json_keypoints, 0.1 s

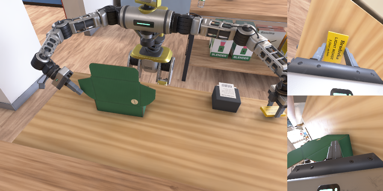R 555 -170 138, 0 76 -65, 0 -65 -76, 0. L 298 728 46, -4 13 -99, 94 34 0, 57. Base. Camera 1070 308 711, -69 -22 -68, -31 95 0
{"right": {"points": [555.3, -261.8, 215.9, 555.5, -163.8, 145.9, 555.5, -176.8, 130.6]}, "left": {"points": [303.4, 712.7, 165.2, 334.6, 741.3, 46.5, 262.2, 715.2, 46.1]}, "base": [0.0, 0.0, 0.000]}

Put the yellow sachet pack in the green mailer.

{"right": {"points": [555.2, -262.0, 215.9, 555.4, -164.0, 145.9, 555.4, -176.9, 130.7]}, "left": {"points": [309.9, 696.0, 178.2, 341.2, 722.5, 59.5, 270.3, 700.9, 59.1]}, "base": [-0.1, 0.0, 0.000]}
